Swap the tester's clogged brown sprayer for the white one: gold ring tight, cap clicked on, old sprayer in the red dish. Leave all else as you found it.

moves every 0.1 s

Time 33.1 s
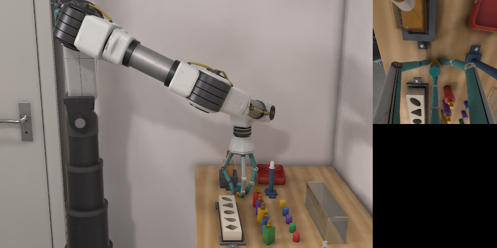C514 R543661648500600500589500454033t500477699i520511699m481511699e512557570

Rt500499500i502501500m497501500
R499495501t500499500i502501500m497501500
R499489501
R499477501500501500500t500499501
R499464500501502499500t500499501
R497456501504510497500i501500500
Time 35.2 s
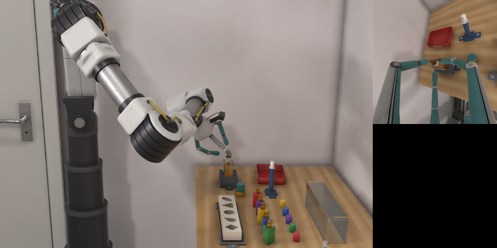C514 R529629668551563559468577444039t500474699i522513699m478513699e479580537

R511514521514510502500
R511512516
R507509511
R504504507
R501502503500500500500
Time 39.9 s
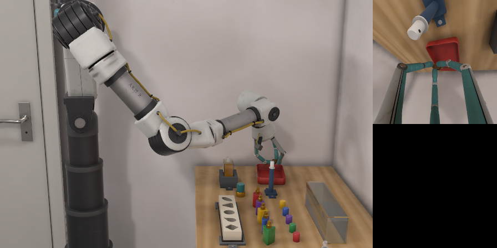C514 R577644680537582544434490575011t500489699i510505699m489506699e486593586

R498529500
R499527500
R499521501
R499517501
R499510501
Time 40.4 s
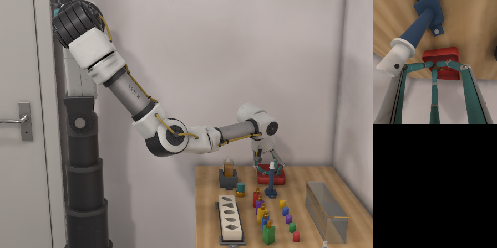C514 R577655680537582544434490575011t500488699i510505699m489505698e484594587

hold
Ri493497497m509497497
hold
Rm508498497
hold
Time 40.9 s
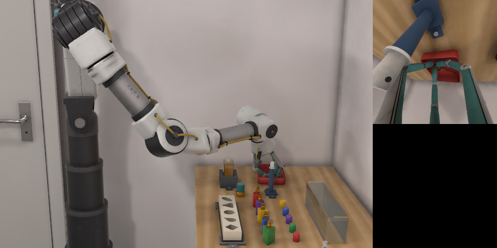C514 R577656679537582544434490575010t500489699i510505698m490505698e483594587

Rt500503499i495498498m506498498
Rt500501500i498499500m502499500
Rt500499500i501500500m499500500
Rt500498500i501501500
Rt500498500i501501500m498501500
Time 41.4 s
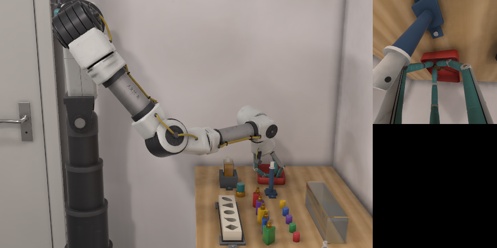C514 R577656679537582544434490575012t500488699i511506699m488506699e483594587

Rt500497500i502501500
Rt500494500i505503500m495503500
Rt500493500i505503500m495503500
Ri504503501m496503501
Rm498502501
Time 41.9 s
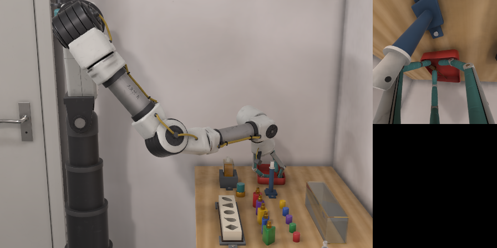C514 R577656679537582544434490575026t500480699i517509699m483509699e483594587

hold
Rt500499501i501501500
R499498501
R499492501
R499484500499499500500
R498471498495496500500
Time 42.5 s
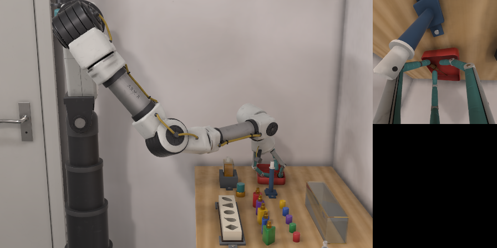C514 R577654679537582543434490574029t500479700i518511700m482510700e484594587

R498460495490490500500
R496454487482482501500
R494453478476474503500
R492456471473468505500
R491460466472464507500
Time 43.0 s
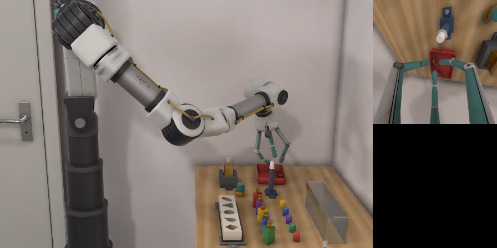C514 R575638672525592529415506552029t500479700i518511700m482510700e495584585

R491463463472462509500
R490465463474461511500
R490476464477464512500
R491490467481469511500
R493506476487478509500
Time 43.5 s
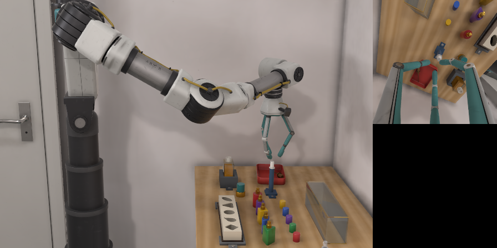C514 R570629656504600505400504505029t500479700i518511700m482510700e508567585

R496517487492487506500
R497521495496493503500
R498518499e497506506
R498511500
hold
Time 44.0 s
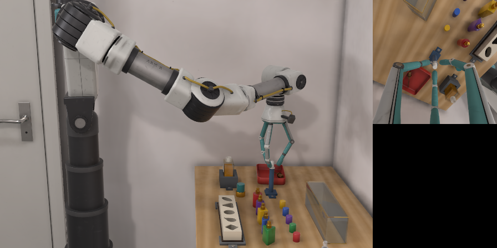C514 R569636653500600500400500496029t500479700i518511700m482510700e508567587

hold
R499500501
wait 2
Rt500504500i498499500m503499500
Rt500509500i493496500m507496500
Rt500504500i497498500m502499500
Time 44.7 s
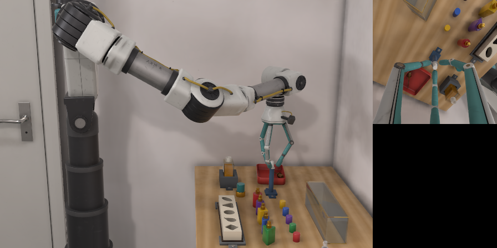C514 R569636653500600500400500496023t500483700i516509700m485509700e508567588

Rt500506498i493496498m507496498
Rt500503500i498499500m502499500
Rt500505500i496498500m504498500
Rm502499501
Rt500501500i501500500m500500501
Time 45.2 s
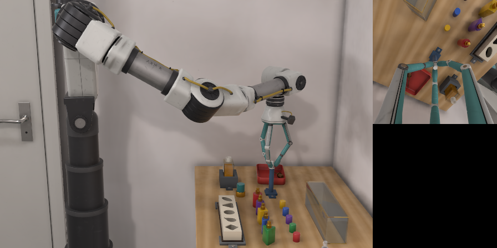C514 R569636653500600500400500496011t500489700i511506699m490506700e508567588

Rt500504498i495497498m505497498
Rt500508497i490494496m510494495
R499498501t500511496i486492495m514492494
R499492501
R499484501
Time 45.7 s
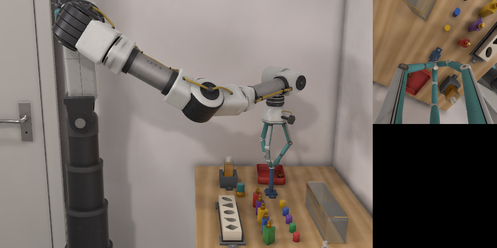C514 R570636653500600500400500496008t500491699i510506699m491505699e508567588

R499470501t500509497
R499458500e511479493
R499448501e513474492
R498444501500498500500
R492446505500488500500
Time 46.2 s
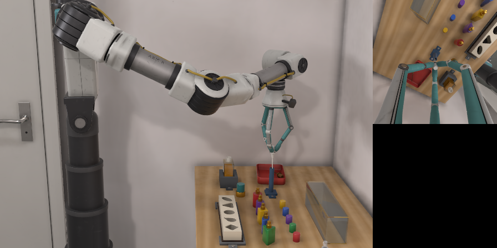C514 R570621653500600500400500495008t500491699i510506699m491505699e512560585

R484451510500476500500e512472494
R469464520500461500500e510476495
R456479529500449501500e508479496
R447491534499440501500e505487500
R444497536499437501500
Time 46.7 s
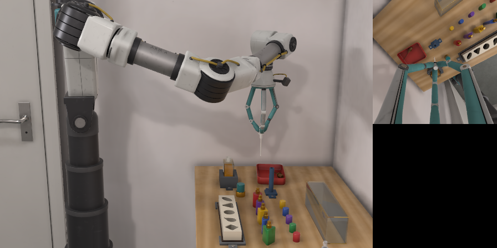C514 R558608660501600500415500447008t500491699i510506699m491505699e515552584

R445499536500439501500
R448501534500444501500m513494495
R454502530500454501500
R461503525500464501500
R472506518500476500500
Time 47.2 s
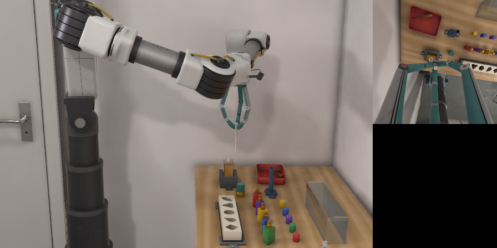C514 R539608672500600499472500404008t500491699i510506699m491505699e516551588

R482507512501485500500
R490506506
hold
R498501501500499501500
hold
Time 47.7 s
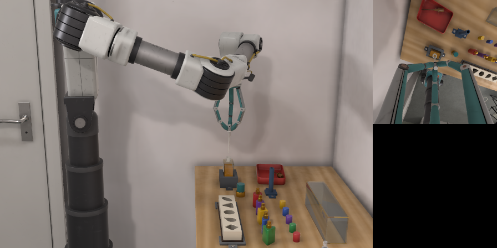C514 R534611675500600500485500401008t500491699i510506699m491505699e515552589

hold
hold
R499503501
R499507500
R499513500
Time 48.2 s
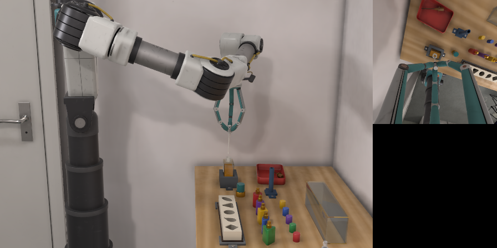C514 R534612675499600500485500401008t500491699i510506699m491505699e515552589

R499516500
R499520501500500499500
R499524501t500508497i487493494m514495494
R498529501
R497532501
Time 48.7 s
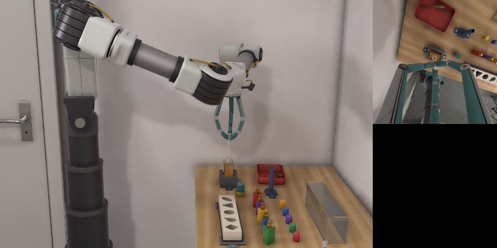C514 R534620675500600500485500401008t500491699i510506699m491506699e514556589

R497531501
R498526502e493515501
R498522502
R498520501
R499516501
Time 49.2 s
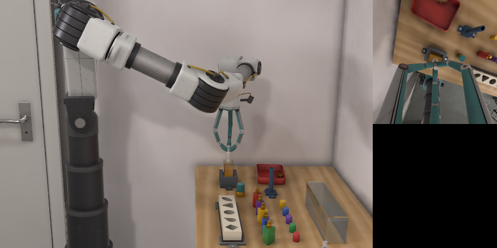C514 R534631675500600500485500401008t500491699i510506699m491506698e511561589

R499513500
R499508501
R499504501
hold
hold
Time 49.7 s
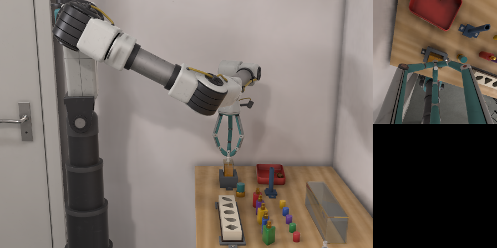C514 R534635675500600500485500401008t500491699i510506699m491506698e510563589

hold
Rt500506498i489495496m510495496
Rt500502500i496498499m503498499
Rt500499500i501500500m499500500
Rt500499500i501501500m499501500
Rt500498500i502501500m499501500
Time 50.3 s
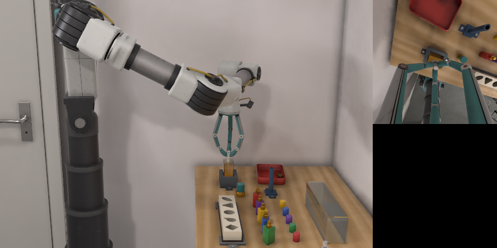C514 R534634675500600500485500401011t500490699i511507699m490506699e510563589

Rt500498500i502501500m499501500
Rt500493500i505503500m496503500
Rt500488500i510505500m490506500
Rt500484500i513507500m487507500
Ri509505500
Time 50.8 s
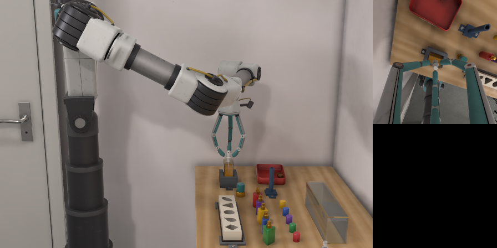C514 R534634675500600500485500401035t500477699i521512699m480512699e510563589

hold
hold
R499498501
R499494501
R499487500
R499476498500498500500
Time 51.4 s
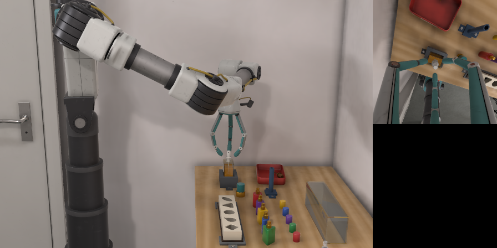C514 R534633675500600500485500401046t500471699i526515699m475515699e511562589

R501469493500494500500
R505477479500487500500
R511493463500480500500
R514515453500473500500
R514531450500469500500
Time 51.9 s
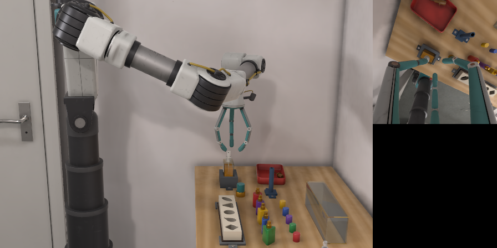C514 R537628666500600500503500400046t500471699i526515699m475515699e512558580

R512540455499469500500
R510541462499472500500
R508536470499478500500
R506530476500484500500
R504523483500489500500
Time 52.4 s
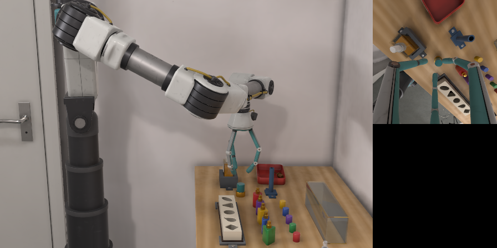C514 R542643651500600500538500407046t500471699i526515699m475515699e509561568

R503515489
R501508495500497500500
hold
R499501500500499500500
hold
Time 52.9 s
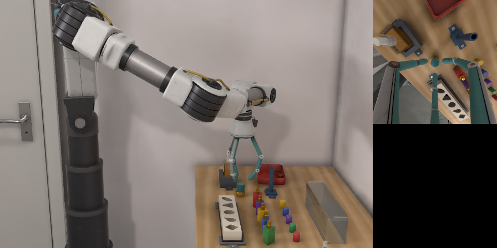C514 R543647648500600500543500410046t500471699i526515699m475515699e508562567

hold
hold
R499504501
R499511501
R499519501
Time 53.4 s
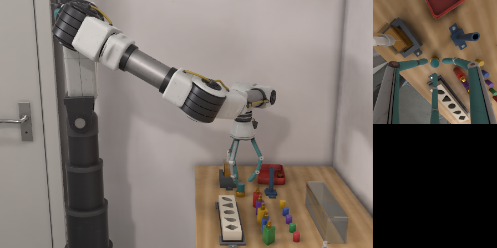C514 R543649648500600500543500410046t500471699i526515699m475515699e508562567

R499524501
R499526501
R499525501
R499521501
R499516501
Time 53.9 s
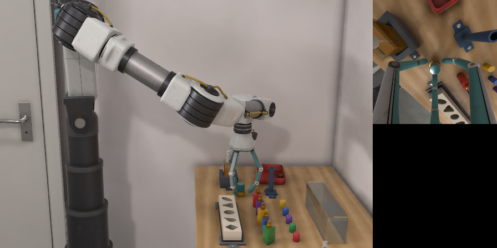C514 R543659648500600500543500410046t500471699i526515699m475515699e507566569

R499510501
hold
hold
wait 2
Rt500502500i498499500m501499500
Rt500507500i493496500m506496500
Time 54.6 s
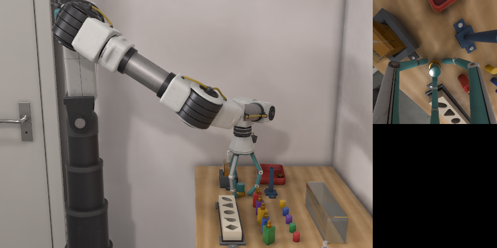C514 R543661648500600500543500410045t500471699i525515699m475514699e506567569

Rt500501500i499499500m501499500
Rt500506499i491495498m509495498
Rt500503500i498499500m502499500
Ri497498501m503499501
Rt500503501i503502501m497502501
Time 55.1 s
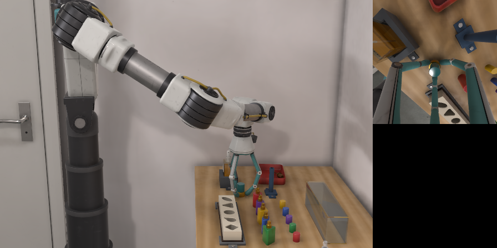C514 R543661648500600500543500410031t500478699i519511699m481511699e506567569

Rt500505499i493496498m507496498
Rt500512496i484491494m516490494
Rt500501500i499500500m500499500
Rt500507498i492496498m507496498
Rt500513496i484491494m516491494
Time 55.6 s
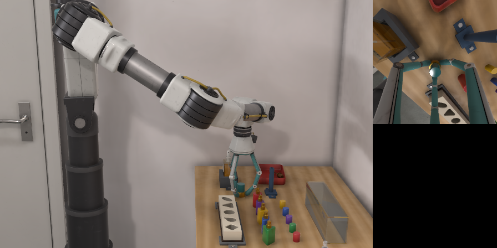C514 R543661648500600500543500410028t500481699i518511699m482510699e506567569

R499498500t500517494i479487492m522488492
R499493500
R499486500e500498496
R499473501500497500500
R499462501500493500500
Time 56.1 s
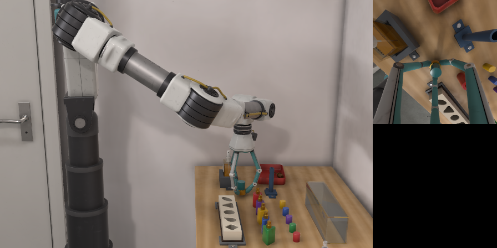C514 R543657648500600500544500410025t500483698i517510699m483510698e506566569

R499453501500488500500
R498449502500483500500
R497448505500479500500
R496448509499476500500
R494450519499473500500
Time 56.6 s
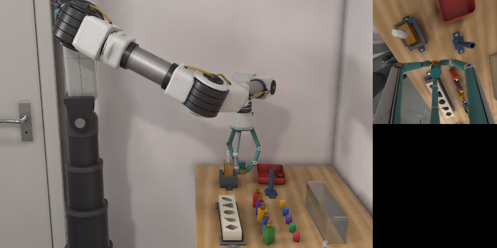C514 R543639649500600500563500422025t500483698i517510699m483510698e510558566

R490454530500471500500
R486462542500469500500
R483470552500468500500
R483478553499472500500
R484485549500476500500
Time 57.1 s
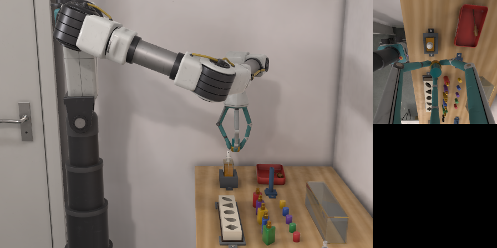C514 R538624664500600500589500454025t500483698i517510699m483510698e515550578

R487496538500483500500
R490505527500487500500
R494510516
R496511509500495500500
R498508504
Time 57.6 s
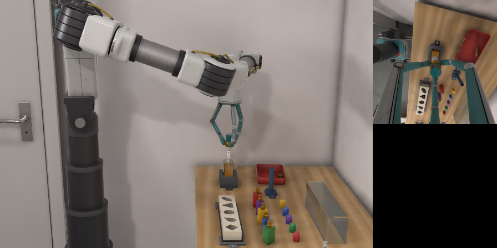C514 R534625675500600500595500470025t500483698i517510699m483510698e516550588

hold
hold
hold
Rt500514496i479488492m520487492
hold
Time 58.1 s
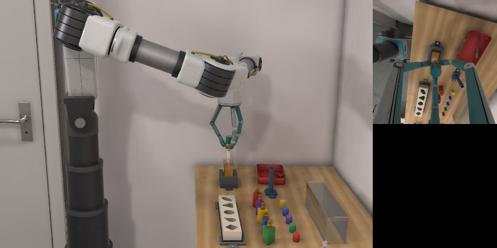C514 R534627675500600500596500471025t500483698i517510699m483510698e516551588

R498500501
R498504501
R497508501
R497514501e496510500
R498517501e495512501
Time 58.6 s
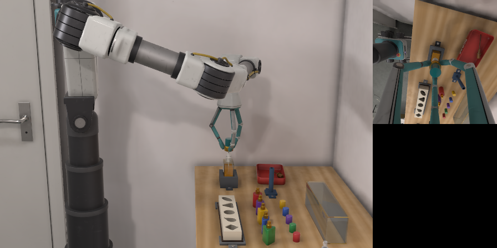C514 R534630675500600500596500471025t500482698i517510699m483510698e515552588

R498518501
R499515501500498500500
R499511501500486500500
R499507501500472500500
R499504500500461499500
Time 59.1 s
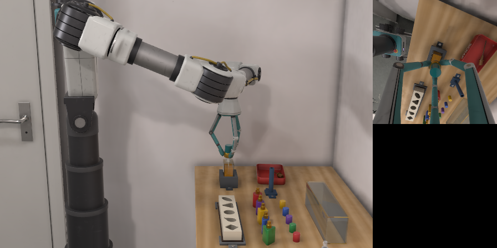C514 R534635675500600500599500488025t500482698i517510699m483510698e514555588

R499502500500456499500
R499502500500454500500
R499502500500453500500
R499501500500453500500i480487492m521489492
R499500500500453500500
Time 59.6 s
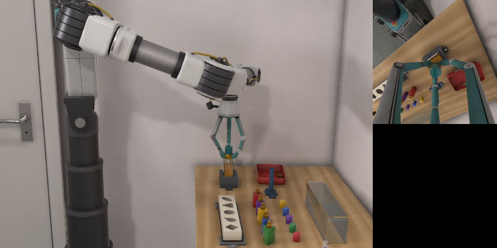C514 R534636675500600500587500548025t500482698i517510699m483510698e515552588

R499499500500453500500
R499499500500455500500
R499499501500467500500
hold
R499499501
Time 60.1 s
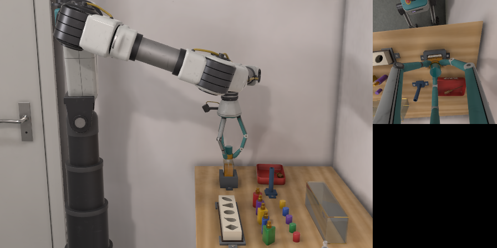C514 R534636675500600500556500583025t500482698i518510699m483510698e516549588

hold
R499499501500499500500
hold
hold
R499500501500501500500i479488492m520487492
R499501501
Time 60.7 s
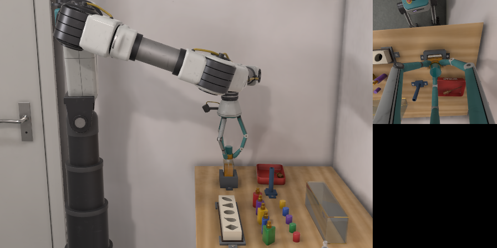C514 R534637675500600500555500584025t500482698i517510699m483510698e516549588

R500502502500502500500
R500502502500503500500
R500501502500509500500e498506501
R499500501500518500500
R499500501500531500500
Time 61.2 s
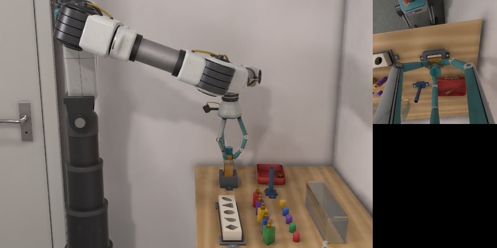C514 R534637675500600500562500578025t500482698i517509698m483510698e516550589

R499500501499543500500
R499500501499555500500
R499500501500564500500
R499500501500569500500e495513499
R499500500500572500500
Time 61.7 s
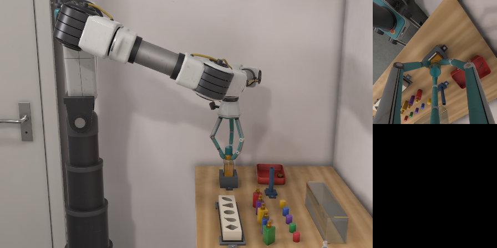C514 R534637675500600500598500518025t500482698i518509699m483510698e515553589

R499500500500573500500i478490492
R499500501499573500500
R499500500499573500500e493515501
R499500501499573500500
R499500500500573499500
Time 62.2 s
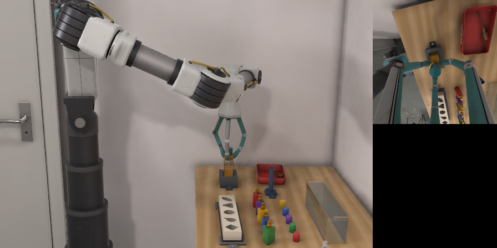C514 R534637675499600500569501428025t500482698i517509699m483510698e512559589

R499500500500573499500
R499500500500573499500
R499500501500573500500e491517503
R499500501500573500500
R499500501499573500500
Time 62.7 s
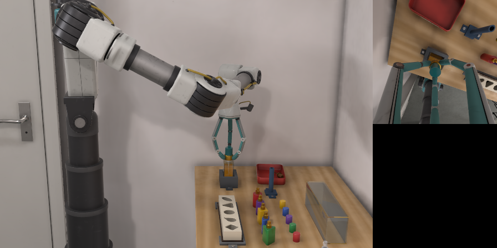C514 R534637675500600500478500403025t500482698i517509699m483510698e509565589

R498500500499574500500
R498500500499574500500
R498500500500573500500e488519504
R498500501500573500500
R498500501500573500500
